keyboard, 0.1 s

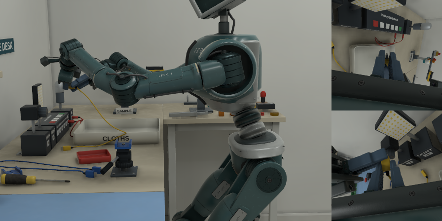R -349 232 1767, -77 39 -50, -9 70 70, 16. L -375 225 1762, -26 67 70, 14 -69 71, 10. Base. Camera 466, 0 18 98, 100 2 0

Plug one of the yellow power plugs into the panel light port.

R> x16 L> x10 B 0 0 -0.5
